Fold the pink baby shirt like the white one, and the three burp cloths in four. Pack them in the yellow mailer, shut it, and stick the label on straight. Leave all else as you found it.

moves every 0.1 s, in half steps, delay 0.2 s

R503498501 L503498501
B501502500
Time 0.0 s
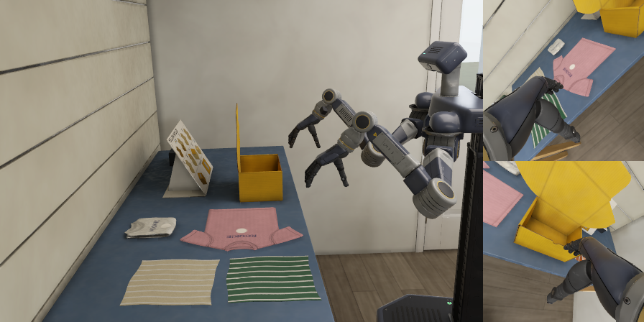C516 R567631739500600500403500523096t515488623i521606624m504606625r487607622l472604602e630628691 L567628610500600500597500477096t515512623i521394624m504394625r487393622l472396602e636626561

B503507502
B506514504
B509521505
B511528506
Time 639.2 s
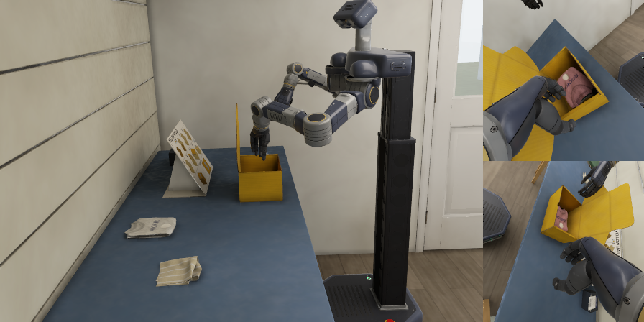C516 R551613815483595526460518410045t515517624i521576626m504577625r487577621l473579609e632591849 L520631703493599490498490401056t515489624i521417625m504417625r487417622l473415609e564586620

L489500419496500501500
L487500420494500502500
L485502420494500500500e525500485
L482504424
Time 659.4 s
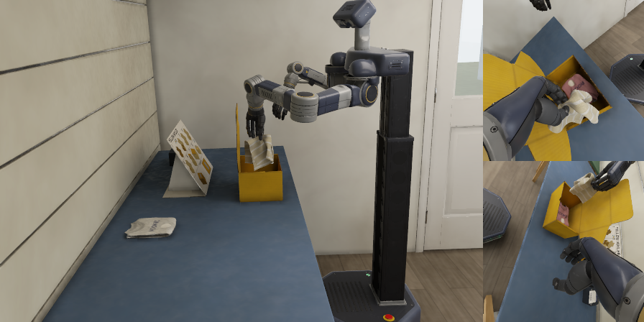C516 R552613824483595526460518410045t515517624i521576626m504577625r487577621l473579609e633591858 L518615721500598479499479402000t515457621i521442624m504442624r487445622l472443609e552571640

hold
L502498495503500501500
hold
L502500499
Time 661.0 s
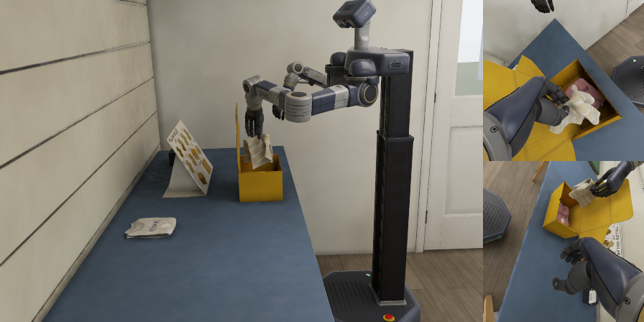C516 R552613824483595526460518410045t515517624i521576626m504577625r487577621l473579609e633591858 L517616727500598480498480402000t515457621i521442624m504442624r487445622l472443609e549571644

hold
hold
hold
hold
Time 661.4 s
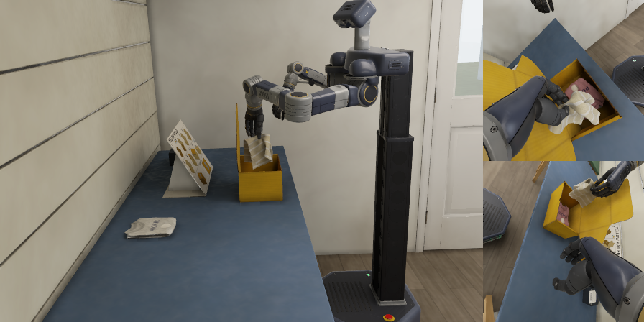C516 R552613824483595526460518410045t515517624i521576626m504577625r487577621l473579609e633591858 L517616727500598480498480402000t515457621i521442624m504442624r487445622l472443609e549571644

L503532501497500499500
L503564503496500499500
L504578505496500499500
L505574502495500498500
L503556490493500498500
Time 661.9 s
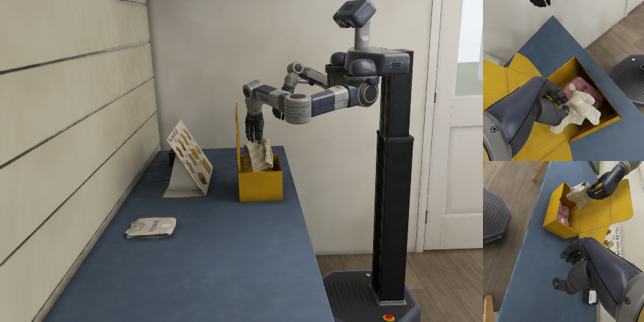C516 R552613824483595526460518410045t515517624i521576626m504577625r487577621l473579609e633591858 L517625727500597477498477403000t515457621i521442624m504442624r487445622l472443609e549575645

L502538476492498501500
L502530470492500503500
L503530472492500501500
L503526484489500499500
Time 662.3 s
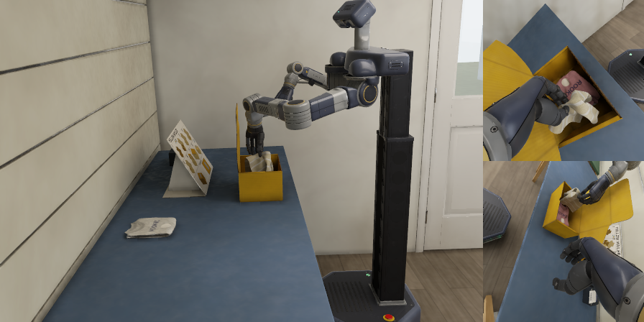C516 R552613824483595526460518410045t515517624i521576626m504577625r487577621l473579609e634591858 L518637724501596472498472404000t515457621i521442624m504442624r487445622l472443609e550578645

L502522499488500502500
L501516516488500502500i500507498
L503510527490500501500
L503508528491502503500
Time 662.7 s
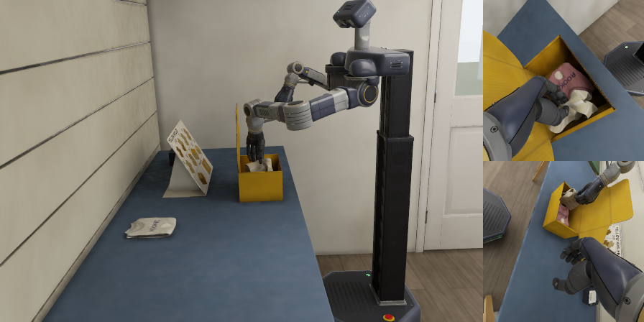C516 R552613824483595526460518410045t515517624i521576626m504577625r487577621l473579609e634591858 L518642722501594465498465406000t515457621i521442624m504442624r487445622l472443609e549579647

L504510530491502503500t501491497m500502500r500501500
L502516531492500503500
L503522533492500501500l500501500
L504524535492500501500i499507498m500503499
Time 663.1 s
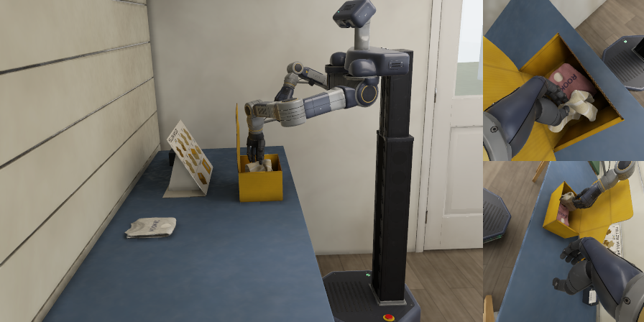C516 R552613824483595526460518410045t515517624i521576626m504577625r487577621l473579609e634591858 L518645729499590457498457410000t515458622i521443625m504442624r487445622l472443609e543577657

L502524535492500501500r500501500
L504528535492500503500t501490497
L505530534492502503500i500508497m500503499l500501500
L504530535494502502500
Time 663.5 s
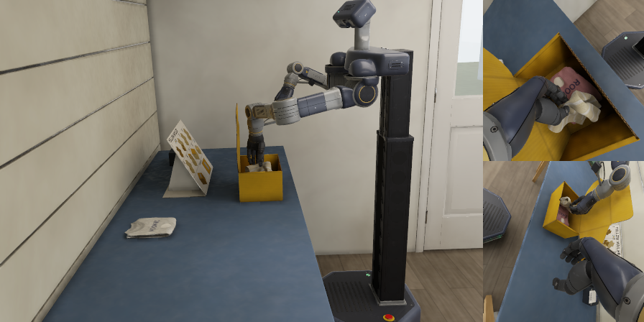C516 R552613824483595526460518410045t515517624i521576626m504577625r487577621l473579609e634591858 L518650736499587451498451413000t515458622i521443625m504443624r487446622l472444609e540579668

L503530533494502502500m500504499r500501500
L503526528499500503500t501489496i499509497l500501500
L503520527503500503500
L502518525505502502500m500504498r500501500
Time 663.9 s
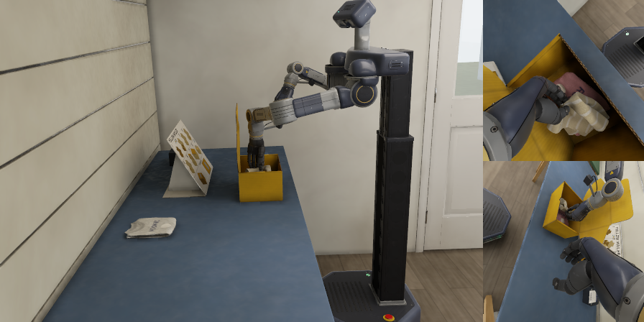C516 R552613824483595526460518410045t515517624i521576626m504577625r487577621l473579609e633591858 L518656743497585447498447415000t516457622i522442625m504443625r487446622l472445609e539581676

L503518522505502502500
L503510514
L501502504503500501500
hold
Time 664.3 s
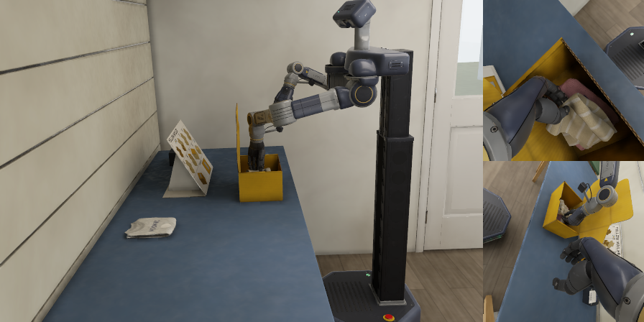C516 R552613824483595526460518410045t515517624i521576626m504577625r487577621l473579609e633591858 L518661750496586450498450414000t515457623i521442625m504443625r487447622l472446609e539584682

hold
hold
hold
L501498497
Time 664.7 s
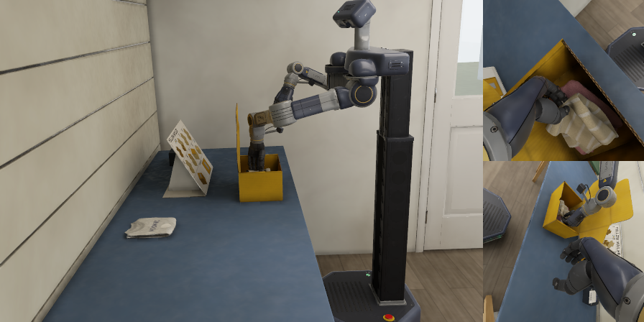C516 R552613824483595526460518410045t515517624i521576626m504577625r487577621l473579609e633591858 L518661750495587450498450413000t515457623i521442625m504443625r487447622l472446609e539584681

L501496497
hold
L501498497
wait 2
L502500499511500501500
L502500499521500499500
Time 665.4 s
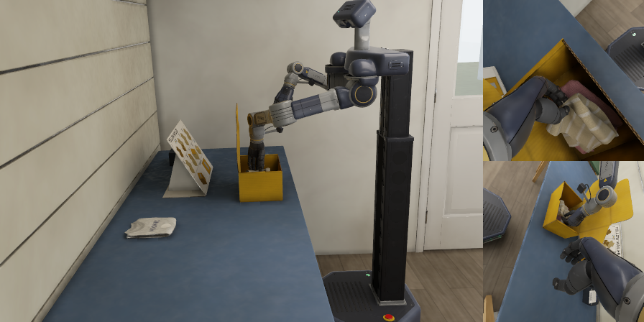C516 R552613824483595526460518410045t515517624i521576626m504577625r487577621l473579609e633591858 L518661750495587450498450413000t515457623i521442625m504443625r487447622l472446609e539584681

L502500499525500500500
L504502499525500500500
L502502499525500500500
L503502501525500500500
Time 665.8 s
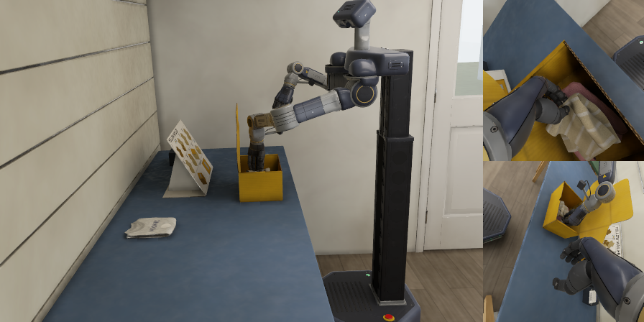C516 R552613824483595526460518410045t515517624i521576626m504577625r487577621l473579609e633591858 L518662750496594466498466406000t515457623i521442625m504443625r487447622l472446609e541588672

L502500499525500498500t501494498i499507498m500502499r500499500l500498500
L501498497524500496500t500503500i500501499m500498500r500494500l500494500
L502498499516500497500t500511502i500496500m500495501r501492499l500492500
L501500502r500492500l500493500
